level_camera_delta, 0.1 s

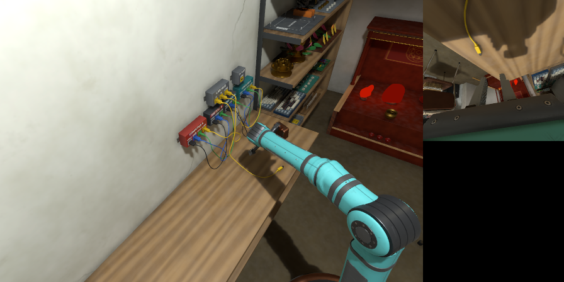R 265 896 879, 48 80 37, -56 -5 82, 28. Camera 1037, -4 68 73, 100 6 0

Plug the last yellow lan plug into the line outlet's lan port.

R512545481510502479500
